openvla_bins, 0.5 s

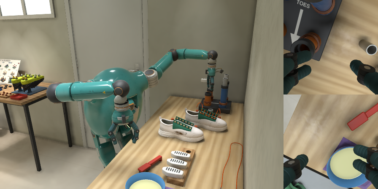R -75 198 986, 4 94 33, 98 -10 17, 64, tips 0 -41 146, 12 40 147, -12 40 147. L 507 -54 1663, 6 94 34, -11 34 -93, 55, tips 0 36 146, 12 -35 147, -12 -36 146. Base. Camera 710, -3 -95 -32

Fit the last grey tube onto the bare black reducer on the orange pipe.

128 128 128 128 128 128 131 128 128 128 128 128 128 128 128 128 116 203 79 127 95 121 111 128 128 128 128 128 128 128 128 128 128 128 128
